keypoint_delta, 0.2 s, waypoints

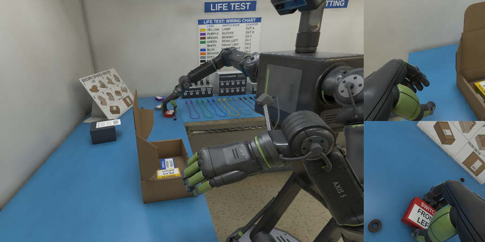R -98 450 1240, 0 100 0, -99 0 17, 45, tips 16 14 124, 21 74 126, 4 74 126, -13 74 122, -28 73 109. L 31 287 380, -35 84 42, 93 26 25, 30, tips 15 -24 124, 21 -70 126, 4 -69 125, -13 -69 121, -27 -72 109. Base. Camera 1365, -2 38 93, 100 4 0

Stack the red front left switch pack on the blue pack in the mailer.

R499495500487500502515501498t499505499i500496499m500497499r500498500l500500500 L500500500504501501495499499t500500500i500501500m500501500r500500500l500500500 B500500500
